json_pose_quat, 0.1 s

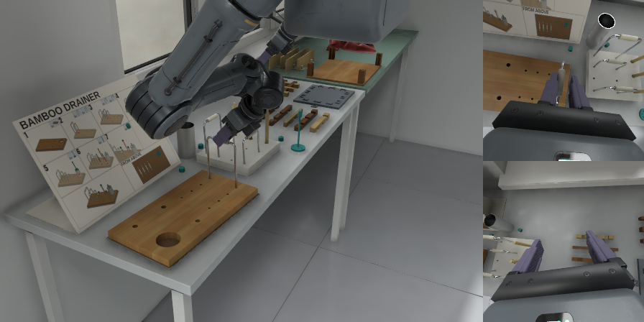R 430 -499 1035, 63 13 -77, 21 -98 0, 84. L 316 -41 962, 65 -6 -75, -11 -99 -2, 25. Base. Camera -256 928 1483, 42 -78 -46, -88 -47 0
{"right": {"position": [0.430, -0.499, 1.035], "rotation": [0.036, -0.934, -0.098, -0.340], "gripper": 0.084}, "left": {"position": [0.316, -0.041, 0.962], "rotation": [0.011, 0.935, -0.052, 0.350], "gripper": 0.025}, "base": [0.000, 0.000, 0.000]}

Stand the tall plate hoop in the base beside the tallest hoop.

{"left": {"position": [0.308, -0.040, 0.971]}}
